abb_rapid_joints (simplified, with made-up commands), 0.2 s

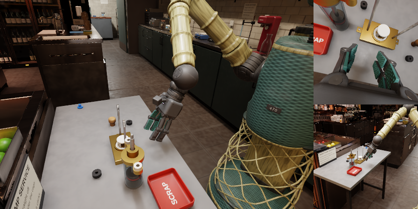R joints 142 32 33 121 -95 -49 -86, 726 -193 88, 46 -12 -88, -25 -97 0, 54. Torso joints 480. Base. Camera 1037 231 496, -53 -70 -48, -81 59 3
MoveAbsJ [141.8,31.6,32.8,121.2,-95.0,-49.5,-85.6], v10, fine, tool0;
g_MoveTo 54.2;
Set_torso [479.9];
Set_base [0.0,0.0,0.0];

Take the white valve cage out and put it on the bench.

MoveAbsJ [141.7,34.7,32.6,118.2,-85.8,-50.7,-96.8], v150, fine, tool0;
Set_base [-0.1,0.0,0.0];
